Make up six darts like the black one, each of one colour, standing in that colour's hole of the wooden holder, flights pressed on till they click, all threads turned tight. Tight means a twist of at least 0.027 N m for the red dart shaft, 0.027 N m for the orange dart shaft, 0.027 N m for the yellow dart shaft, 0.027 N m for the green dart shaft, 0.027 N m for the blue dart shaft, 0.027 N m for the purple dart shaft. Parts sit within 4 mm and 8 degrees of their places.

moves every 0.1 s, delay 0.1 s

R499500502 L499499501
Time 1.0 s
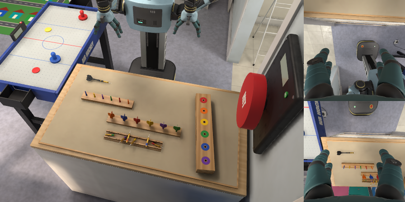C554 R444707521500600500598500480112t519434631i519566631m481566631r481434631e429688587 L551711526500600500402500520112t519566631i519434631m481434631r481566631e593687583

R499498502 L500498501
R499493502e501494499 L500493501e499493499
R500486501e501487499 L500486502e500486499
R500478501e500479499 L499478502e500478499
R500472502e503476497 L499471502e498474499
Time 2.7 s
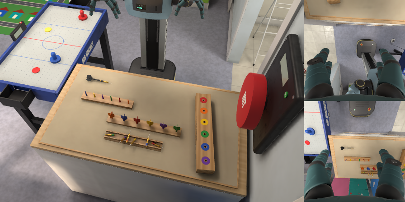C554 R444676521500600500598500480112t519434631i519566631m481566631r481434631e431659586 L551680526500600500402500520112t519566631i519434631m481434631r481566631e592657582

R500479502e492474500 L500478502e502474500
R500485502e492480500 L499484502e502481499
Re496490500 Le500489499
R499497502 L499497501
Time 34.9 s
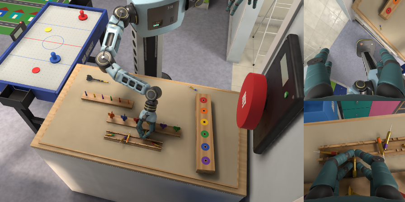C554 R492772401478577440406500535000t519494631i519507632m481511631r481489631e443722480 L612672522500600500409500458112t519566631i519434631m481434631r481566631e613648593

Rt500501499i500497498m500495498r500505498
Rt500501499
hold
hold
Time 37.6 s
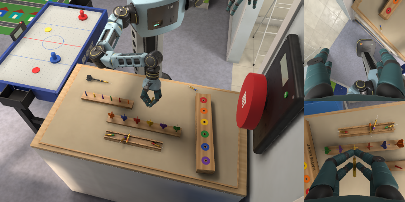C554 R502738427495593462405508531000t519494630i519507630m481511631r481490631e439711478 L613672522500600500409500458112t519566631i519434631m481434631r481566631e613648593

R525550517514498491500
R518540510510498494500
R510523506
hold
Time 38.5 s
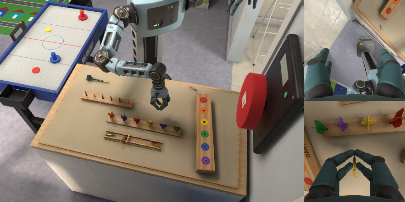C554 R513757435508598482405513529000t519494630i519507630m481511631r481490631e442719479 L612672522500600500409500458112t519566631i519434631m481434631r481566631e613648593

B500496481
B500494471
B500492461
B501490452
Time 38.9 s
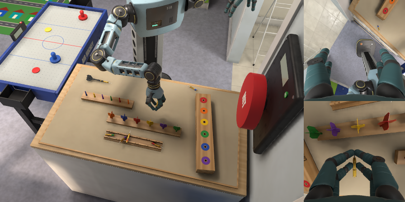C554 R505757434507598482407513534000t519494630i519507630m481511631r481490631e436719482 L608672517500600500407500462112t519566631i519434631m481434631r481566631e612648587

B501489444
B500488437
R499500501 B500486431
B500485426
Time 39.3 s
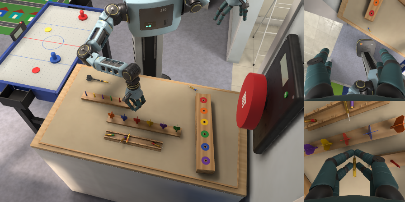C554 R477757434504598481413513548000t519494630i519507630m481511631r481490631e416719493 L592672499500600500403500478112t519566631i519434631m481434631r481566631e607648568

B500485422
B500484419
B501484418
B500484417
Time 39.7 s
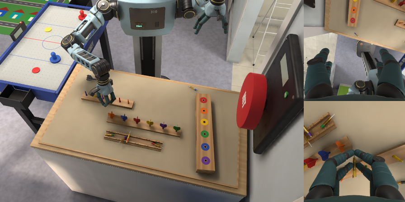C554 R438757443500598480426513566000t519494630i519507630m481511631r481490631e392719513 L565672479500600500400500500112t519566631i519434631m481434631r481566631e595648543

B500484418
B500484421
B500485426
B500486430
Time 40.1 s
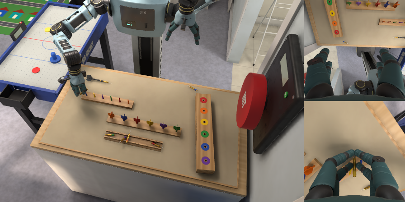C554 R400757460495598481444513582000t519494630i519507630m481511631r481490631e372719540 L532672466500600500403500524112t519566631i519434631m481434631r481566631e577648520

B501487436
B501489443
B500490451
B500492460
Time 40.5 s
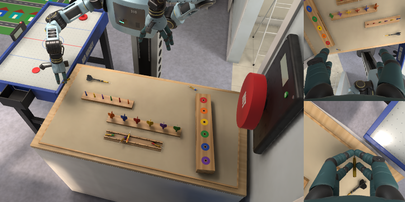C554 R373757481492598482461513591000t519494630i519507630m481511631r481490631e362719564 L504672461500600500409500542112t519566631i519434631m481434631r481566631e558648506

B500494469
B500496479
B500498489
hold
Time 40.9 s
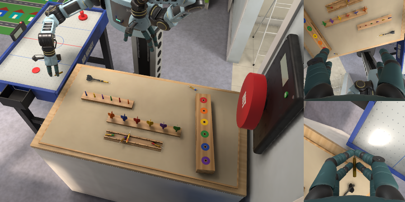C554 R361757493490598483470513595000t519494630i519507630m481511631r481490631e358719577 L489672461500600500414500551112t519566631i519434631m481434631r481566631e548648500

hold
hold
hold
hold
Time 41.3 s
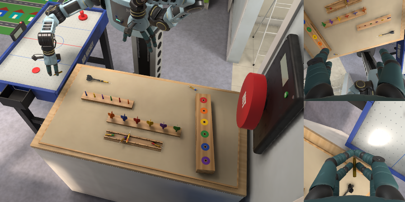C554 R361757494490598483471513595000t519494630i519507630m481511631r481490631e358719578 L489672460500600500414500551112t519566631i519434631m481434631r481566631e548648500

L495506502t500493500i500507500m500507500r500493500e499504494
L489515502500501500500t500488500i500512500m500512500r500488500e498508488
L479529503500502500500t500488500i500512500m500512500r500488500e497515479
L470541503501503500500t500489500i500511500m500511500r500489500e493520473
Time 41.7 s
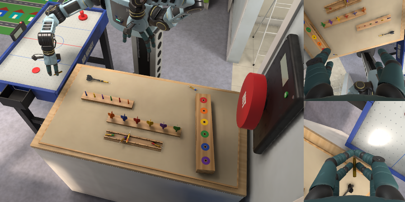C554 R361757494490598483471513595000t519494630i519507630m481511631r481490631e358719578 L487674461500600500414500552104t519560631i519439631m481439631r481561631e548649498

L463551504501503501500t500489500i500511500m500511500r500489500
L459557505501503501500t500489500i500511500m500511500r500489500
L456559506501504501500t500489500i500511500m500511500r500489500
L456560506501504501500t500489500i500511500m500511500r500489500
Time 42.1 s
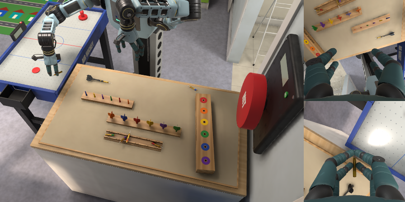C554 R361757494490598483471513595000t519494630i519507630m481511631r481490631e358719578 L476690462500600501416500554077t519546631i519453631m481453631r481547631e544654490

L455560505501504502500t500489500i500511500m500511500r500489500e469507483
L455561505501503502500t500488500i500511500m500511500r500489500e465508484
L456561505501504502500t500488500i500512500m500512500r500488500e461509485
L456561505t500487500i500512500m500512500r500488500
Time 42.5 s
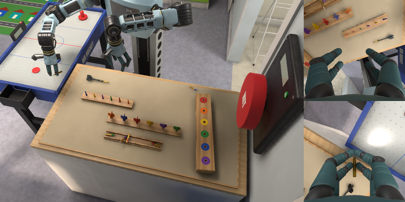C554 R361757494490598483471513595000t519494630i519507630m481511631r481490631e358719578 L460710463500600502419499558051t519532631i519465632m481465632r481535631e534657484

L456560505500504502500t500494500i500512500m500512500r500488500
L456560505500504502500t500495500i500506500m500506500r500494500
L455560505501504502500t500499499i500503499m500503499r500497499
L456560505501504501500t500492498i500510497m500510497r500491497e449528491
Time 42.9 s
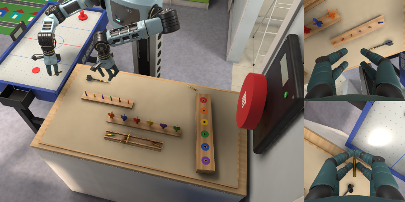C554 R361757494490598483471513595000t519494630i519507630m481511631r481490631e358719578 L445731465500600503421498562028t519521631i519478632m481478632r481523632e519662479

L458558504500503501500t500499500i500503500m500503500r500497500e450529495
L461554504500503502500e454530498
L469543503500503502500i500498501m500498501
L478530503
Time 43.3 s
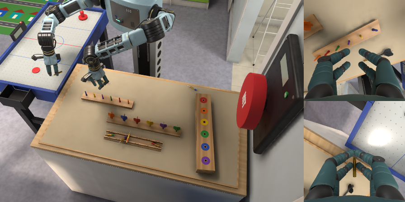C554 R361757494490598483471513595000t519494630i519507630m481511631r481490631e358719578 L430751466500600505424497565020t519518631i519482631m481482631r481518631e502671477

L488517501
hold
hold
hold
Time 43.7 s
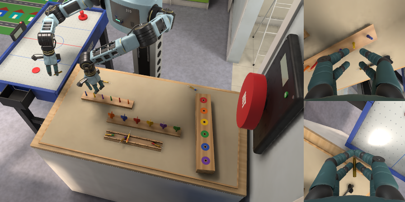C554 R361757494490598483471513595000t519494630i519507630m481511631r481490631e358719578 L424759467499600505425496566022t519519631i519481631m481481631r481519631e495677478

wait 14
L502499501
hold
L503499501
L502499501
hold
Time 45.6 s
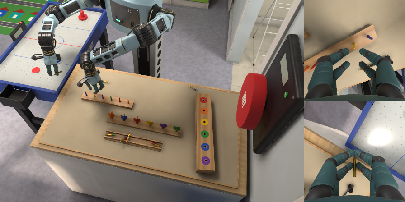C554 R361757494490598483471513595000t519494630i519507630m481511631r481490631e358719578 L424759467499600505425496566022t519519631i519481631m481481631r481519631e496677477

hold
L501503501499500500500
L501507501497500499500
L501514500
L501517500497500499500e495514497
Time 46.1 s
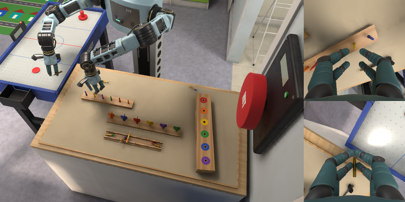C554 R361757494490598483471513595000t519494630i519507630m481511631r481490631e358719578 L424761467499600503425497566022t519519631i519481631m481481631r481519631e496677478

L500517500e495515497
L501513501e497512497
L501508501499500500500e497507499
Le498503500
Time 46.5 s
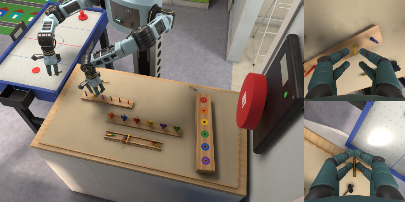C554 R361757494490598483471513595000t519494630i519507630m481511631r481490631e358719578 L424766467500600501425499566022t519519631i519481631m481481631r481519631e494681477

hold
hold
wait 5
Lt500495500i500505500m500505500r500494500
L500499500
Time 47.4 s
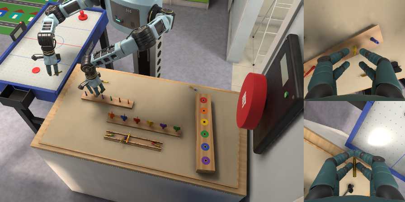C554 R361757494490598483471513595000t519494630i519507630m481511631r481490631e358719578 L424767467500600501425500566022t519519631i519481631m481481631r481519631e494681477

Lt500494500i500505500m500505500r500494500
Lt500494500i500505500m500505500r500494500
Lt500494500i500505500m500505500r500494500
Lt500494500i500505500m500505500r500494500
